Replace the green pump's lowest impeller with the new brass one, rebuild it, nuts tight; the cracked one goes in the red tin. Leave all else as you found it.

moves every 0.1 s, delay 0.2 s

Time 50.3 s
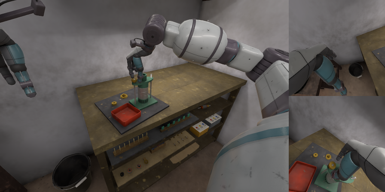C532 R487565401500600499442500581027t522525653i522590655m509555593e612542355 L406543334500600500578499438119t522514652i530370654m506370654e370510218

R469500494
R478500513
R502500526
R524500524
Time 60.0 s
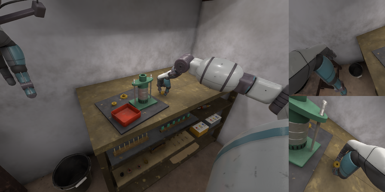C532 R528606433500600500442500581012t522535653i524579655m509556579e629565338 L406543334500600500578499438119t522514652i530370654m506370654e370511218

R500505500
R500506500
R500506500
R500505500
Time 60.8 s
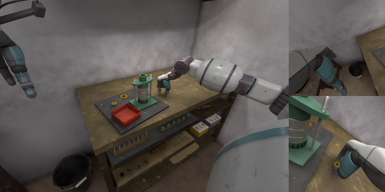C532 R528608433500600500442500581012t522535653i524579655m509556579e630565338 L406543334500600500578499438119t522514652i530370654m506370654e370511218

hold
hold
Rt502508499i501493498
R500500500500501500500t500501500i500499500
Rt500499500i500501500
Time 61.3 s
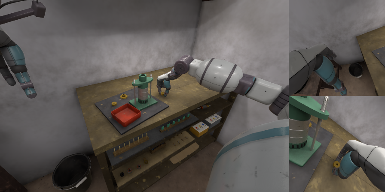C532 R528608433500600500442500581012t522535653i524579655m509556579e630565338 L406544334500600500578499438119t522514652i530370654m506370654e370511218

hold
Rt500500499i500501500
Rt500499500i500501500
Rt500496500i499505500
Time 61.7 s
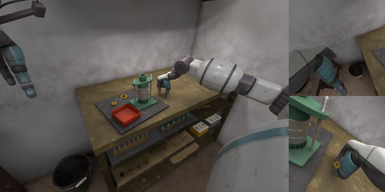C532 R528608433500600500443500582015t522533653i524581655m509556579e630565338 L406544334500600500578499438119t522514652i530370654m506370654e370511218

R500498500t500491500i498511499m500499506
R500490500t500493500i498512499m500498509
R500478500t500496500i499506500m500498509
R499462500i500501500m500500507
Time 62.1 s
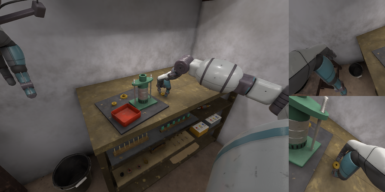C532 R528606433500600500443500582026t521526653i522590654m509554584e629565338 L406544334500600500578499438119t522514652i530370654m506370654e370511218

R497450499m500501505
R493445495
R488447491i500499500m500500502
R481450486
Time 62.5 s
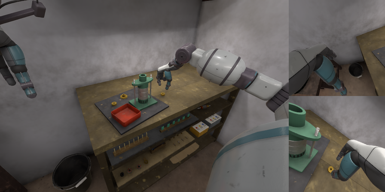C532 R527587432500600500443500582028t521525653i522591654m509554592e627563341 L406543334500600500578499438119t522514652i530370654m506370654e370511218

R475454481500499500500
R469461476
R465467473501500500500
R461472470
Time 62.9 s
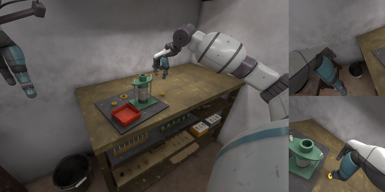C532 R519570426500600500442499582027t521525653i522591654m509554592e624558345 L406544334500600500578499438119t522514652i530370654m506370654e370511218

R460476469
R464480472500499501500
R469483476
R478495483
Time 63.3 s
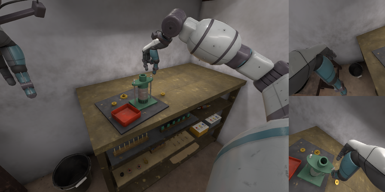C532 R501557412499600502442498582027t521525653i522591654m509554592e616547353 L406544334500600500578499438119t522514652i530370654m506370654e371511218

R487505490
R495508496
hold
R500500500
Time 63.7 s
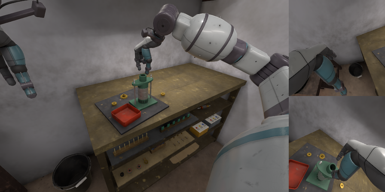C532 R494557407499600502442498581027t521525653i522591654m509554592e614543355 L406544334500600500578499438119t522514652i530370654m506370654e371511218

hold
hold
Rt500496501i501506501m499500505
Rt500485503i502517503m498506526
Rt500471501i505529501m498533552
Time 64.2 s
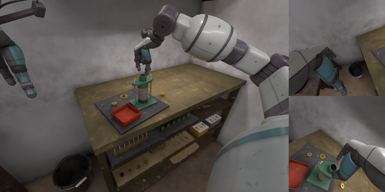C532 R494557407499600502442498581027t521525653i522591654m509554592e614544355 L406544334500600500578499438119t522514652i530370654m506370654e370511218

Rt500467498i509530499m499562555
Rt500476496i506520497m502563535
Rt500487497i507511498m502547511
Rm502523500
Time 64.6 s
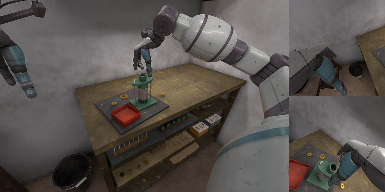C532 R494557407499600502442498581095t521494654i529623655m507596651e614544355 L406544334500600500578499438119t522514652i530370654m506370654e370511218

hold
hold
R500503500t500508502i500494501m500495500
R500505500t500512502i500491501m500491500
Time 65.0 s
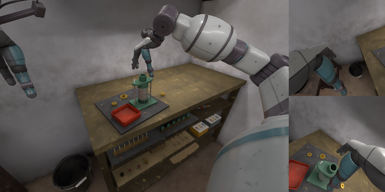C532 R494557407499600502442498581119t521486652i534630654m509630654e614544355 L406544334500600500578499438119t522514652i530370654m506370654e370511218

R500506500t500512501i500489500m500489500
R500506500t500510500i500490500m500489500
R500507499t500509500i500490500m500489500
R500507499t500510500i500490500m500489500
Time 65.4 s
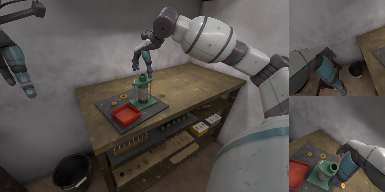C532 R494559407499600502442498581101t521498654i534618655m509620654e614544354 L406544334500600500578499438119t522514652i530370654m506370654e370511218

R500506500t500511500i500489500m500489500
R500506500t500510500i500489500m500489500
R500506500t500510500i500489500m500489500
R500506500t500509500i500495500m500495500
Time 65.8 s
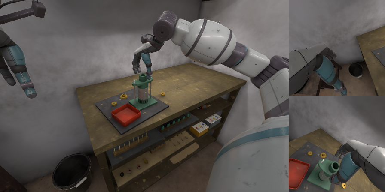C532 R494562407499600502442498581076t521510654i534605655m509606654e615545354 L406544334500600500578499438119t522514652i530370654m506370654e370511218

R500506500t500502500i500495500m500495500
R500506500t500502500m500496500
R500504500t500498500i500499500m501500500
Rt501513498i499494499m500495499
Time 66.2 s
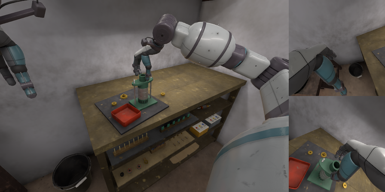C532 R494565407499600502442498581059t521518654i534596655m509597654e615546353 L406544334500600500578499438119t522514652i530370654m506370654e370511218

Rt500501500i500499500m500499500
Rt500504500i500498500m500498500
Ri501500500
Rt500504500i500495500m500496500
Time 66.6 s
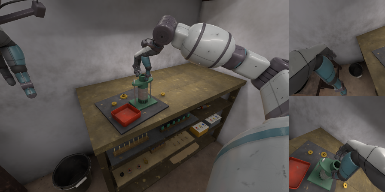C532 R494565407499600502442498581051t522522653i533594655m509594654e615546353 L406544334500600500578499438119t522514652i530370654m506370654e370511218

Rt500504500m500495500
Rt500505500i500495500
Rt500504500i500495500m500495500
Rt500499500i500495500m500495500
Ri500495500
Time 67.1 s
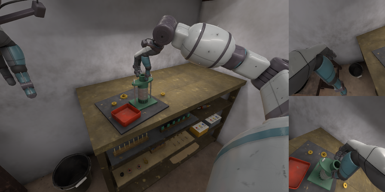C532 R494565407499600502442498581044t522526653i534589655m509590654e615546353 L406544334500600500578499438119t522514652i530370654m506370654e370511218

Ri500495500m500495500
Ri500495500m500495500
Ri500495500
Ri500501500m500495500
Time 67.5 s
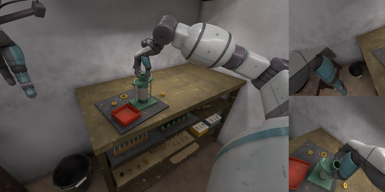C532 R494565407499600502442498581038t522525653i534582655m509584654e615546353 L406544334500600500578499438119t522514652i530370654m506370654e370511218

Ri500501500m500495500
Rm500499500
Rt500513498i499493498m500496498
Rt501523495i499488497m499492496
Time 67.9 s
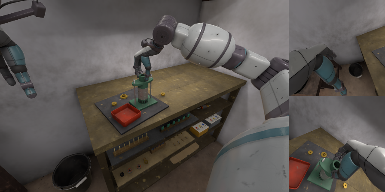C532 R494565407499600502442498581036t522524653i534582655m509579655e615546353 L406544334500600500578499438119t522514652i530370654m506370654e370511218

Rt502530493i498485496m499488495
Rt502523495i499489497m499491496
Ri498488497m500490497
Ri498487497
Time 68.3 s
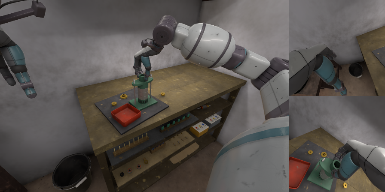C532 R494565407499600502442498581031t521528653i534580654m509579654e615546353 L406544334500600500578499438119t522514652i530370654m506370654e370511218

Rm500491497
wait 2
Rt502525494i498487496m499491496
Rt502523494i498488496
R500499500
R500498500m500492497
R500496500
R500494500t502526493i497485495m500490496
R500492499t503528492i497484495m500489495
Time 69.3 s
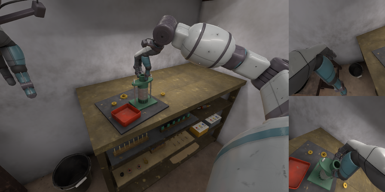C532 R494565407499600502442498581031t521528653i534580655m508578654e615546353 L406544334500600500578499438119t522514652i530370654m506370654e370511218

R499490499t503531491i497482494m500487494
R499488499
R498486498
R499489498
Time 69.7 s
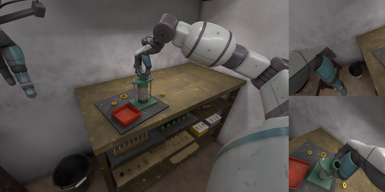C532 R494564407499600501442498581030t521528653i534580655m508578654e615546353 L406544334500600500578499438119t522514652i530370654m506370654e370511218

R500496500
R500499500
hold
R500498500
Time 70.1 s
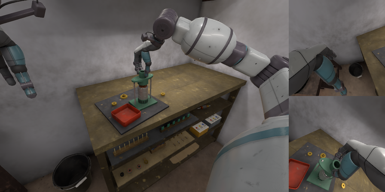C532 R494560407499600502442498581030t521528653i534580655m509577653e614545354 L406544334500600500578499438119t522514652i530370654m506370654e370511218

R500494500
R500489500
R500485500
R501482500
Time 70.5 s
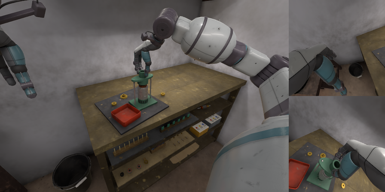C532 R494559407499600502442498581030t521528653i534580655m509577653e614544354 L406544334500600500578499438119t522514652i530370654m506370654e370511218

R504476501m500489496
R510472503
R521476507
R532485511
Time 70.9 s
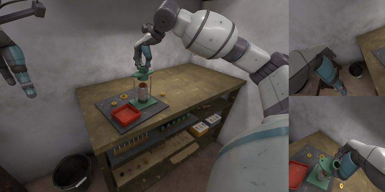C532 R495552407499600502442498581030t521528653i534580655m509578654e613542355 L406544334500600500578499438119t522514652i530370654m506370654e370511218

R542494514e517519488
R548500516
R551507517
R550511516
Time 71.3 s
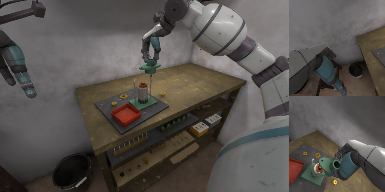C532 R507545411498600502442497581030t521528653i534580655m509578654e617547352 L406544334501600500578499438119t522514652i530370654m506370654e370511218

R545520514
R538529512
R528539509
R518546506e515525478
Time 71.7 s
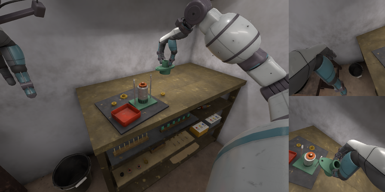C532 R528551418498600502442498581030t521528653i534580655m509578654e624559344 L406543334500600500578499438119t522514652i530370654m506370654e370511218

R509550503e514520479
R503552501
R501552499
R500550499
